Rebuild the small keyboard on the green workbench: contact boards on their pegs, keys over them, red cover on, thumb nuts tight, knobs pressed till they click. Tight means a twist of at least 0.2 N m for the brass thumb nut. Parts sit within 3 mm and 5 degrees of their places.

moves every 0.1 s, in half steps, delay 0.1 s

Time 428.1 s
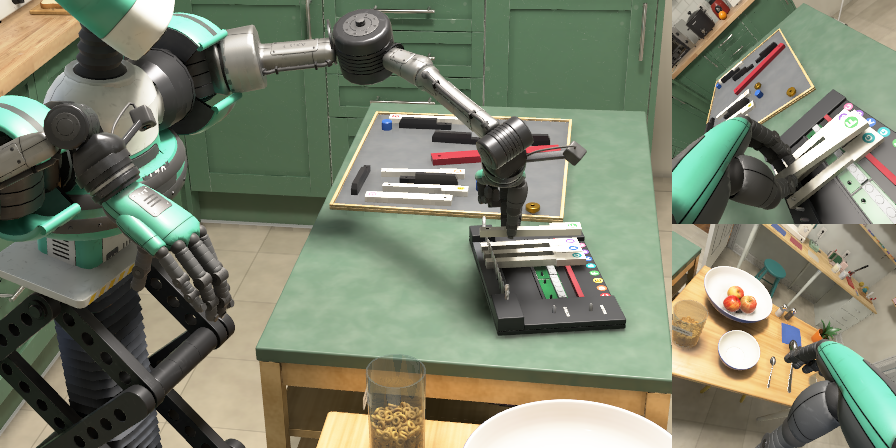C527 R447660526500600500589500455096t515488623i521606624m504606625r487607622l472604602e348646526 L560706642501600503491503400007t515464624i523441625m506442626r490457556l478458551e504642683

L511526463500488498500e486530432
L505526484498494498500
L502516496t500483494
hold
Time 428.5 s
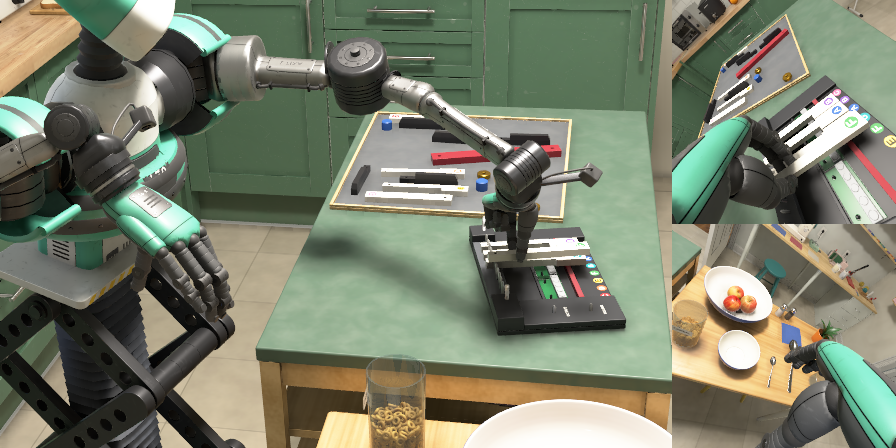C527 R447660526500600500589500455096t515488623i521606624m504606625r487607622l472604602e348646526 L561712635501600503499503400007t515464624i523441625m506442626r490457556l478458551e502649667

L502498502500500498500
hold
L500498500500500500500
L502502500499502508500
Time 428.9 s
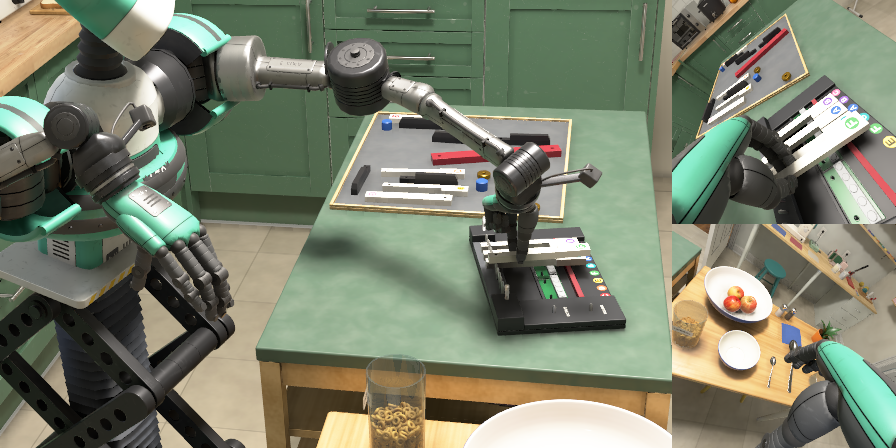C527 R447660526500600500589500455096t515488623i521606624m504606625r487607622l472604602e348646526 L562712635502600503499503400007t515464624i523441625m506442626r490457556l478458551e502649667

L504508500501506514500
L504512500501504512500
L502512500499502508500
L500512500
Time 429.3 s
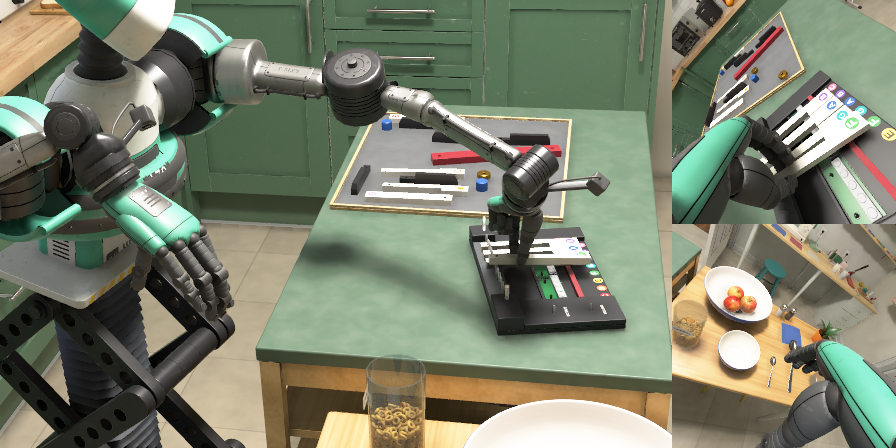C527 R447660526500600500589500455096t515488623i521606624m504606625r487607622l472604602e348646526 L562714635494600503497503400007t515464624i523441625m506442626r490457556l478458551e500652663

L500514502500500500500
L500512502500496498500
L500506502500492498500
L500502502
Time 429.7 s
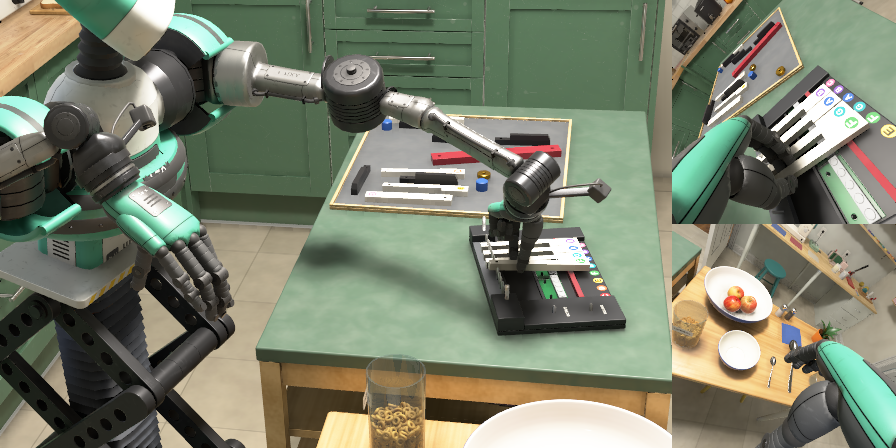C527 R447660526500600500589500455096t515488623i521606624m504606625r487607622l472604602e348646526 L562717635494600503499503400007t515464624i523441625m506442626r490457556l478458551e500654661

hold
hold
Lt500486495i499507498m500508496
Lt500494498i500503499m500503498
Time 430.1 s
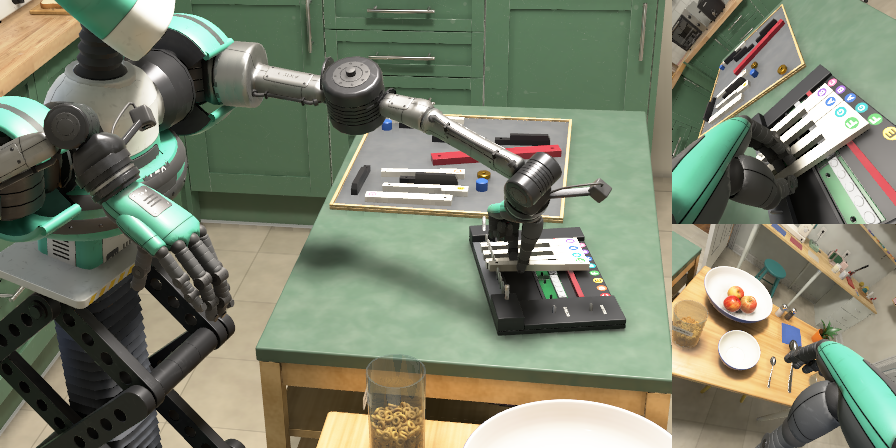C527 R447660526500600500589500455096t515488623i521606624m504606625r487607622l472604602e348646526 L562717636494600503500503400007t514464624i523441625m506442626r490457556l478458551e500654661

Lt500501500i500499500m500499500
Lt500501500
Lt500501500i500498500m500498500
Lt500502500i500498500m500498500
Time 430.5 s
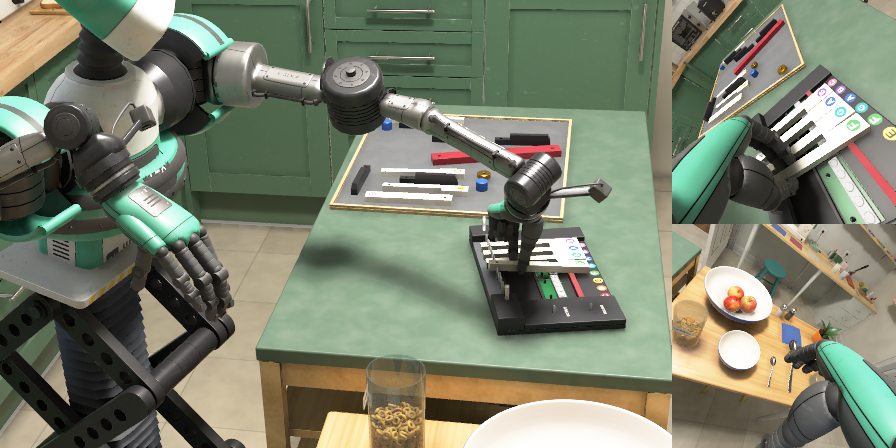C527 R447660526500600500589500455096t515488623i521606624m504606625r487607622l472604602e348646526 L562717636494600503500503400011t515466625i523440625m506441626r490457556l478458551e500654661

Lt500502500i500497500m500497500
Li500498500
Li500501500r500501504l500501503
Li500501500
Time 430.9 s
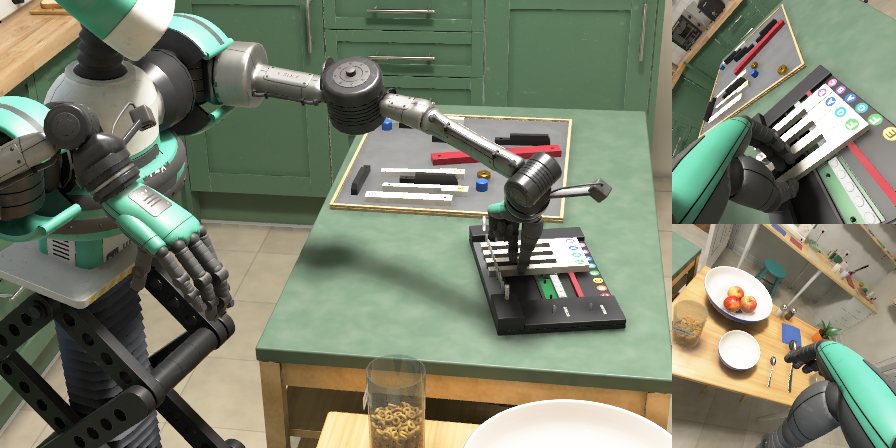C527 R447660526500600500589500455096t515488623i521606624m504606625r487607622l472604602e348646526 L562717636494600503500503400016t514468625i523437625m506438626r490457556l478458551e500654661

Lr500501503l500501503
Lr500500502
Lt500501500r500500502l500500502
hold
Lr500501501l501500501
L500498500r500501501
L500484500l501501500
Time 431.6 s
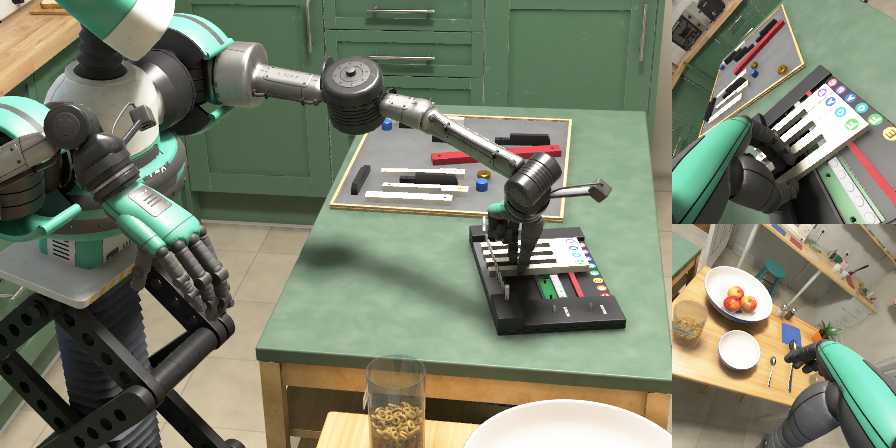C527 R447660526500600500589500455096t515488623i521606624m504606625r487607622l472604602e348646526 L562717636494600503500503400016t514469624i523439625m506438626r490458561l478459556e500654661

L498466500t501501500i500498500m500499500r500500502l501501502
L495456510500512500500t501507500i500492500m500493500r500500502l500501503
L490458521500526500500i500492500m500492500r500500502l500501503
L487462531500538500500t500506500r500500502
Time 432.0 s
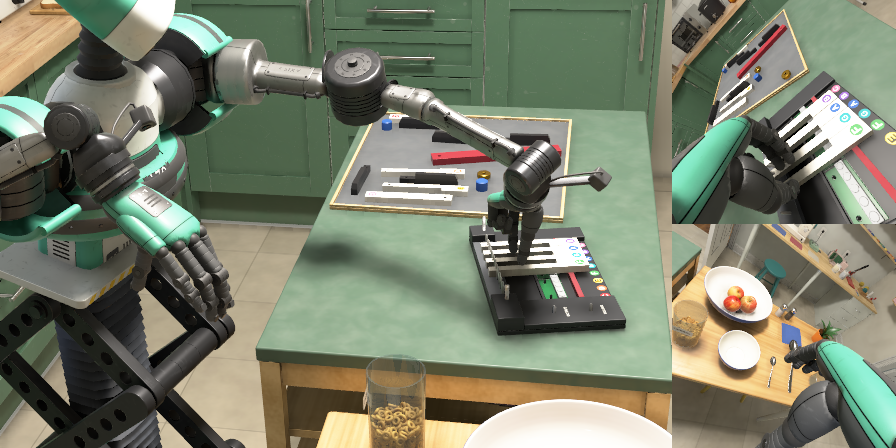C527 R447660526500600500589500455096t515488623i521606624m504606625r487607622l472604602e348646526 L562711636494600503497503400019t515471625i523436625m506436626r490459563l479460557e501650665

L485474537500556500500r500500502e513448606
L482486541500570500500l501500501e504452615
L476494548498578500500r500501501e494464628
L473498556498582500500e482472637
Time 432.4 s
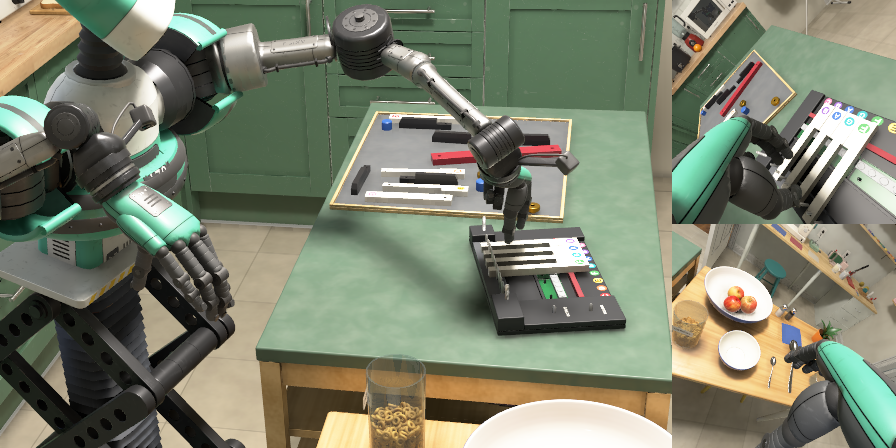C527 R447660526500600500589500455096t515488623i521606624m504606625r487607622l472604602e348646526 L559705644497600505459503409031t515476624i523430625m506429626r490459565l478461559e504639688

L470500564500584500500
L468500565500582500500
L466500567498580500500
L466500567498580502500
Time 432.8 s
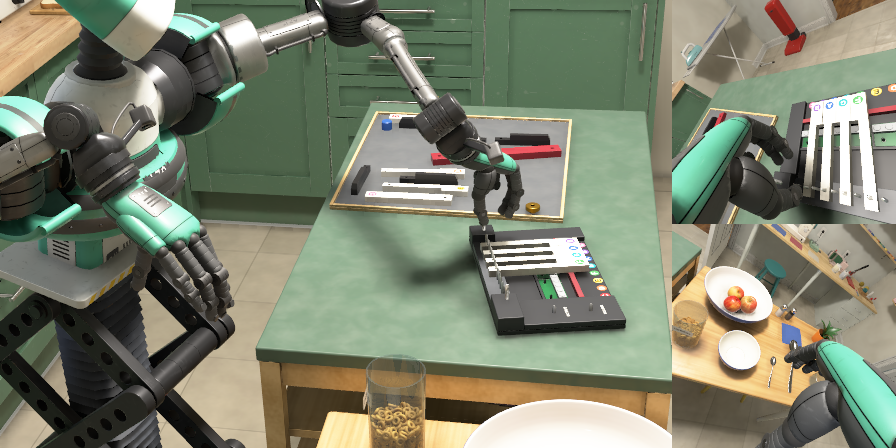C527 R447660526500600500589500455096t515488623i521606624m504606625r487607622l472604602e348646526 L553705657500600505414503449032t515477625i523430625m506429626r490460566l479461560e498636717

L466500567498582502500
L468502569500582500500
L469502572500580500500
L469500574500580502500
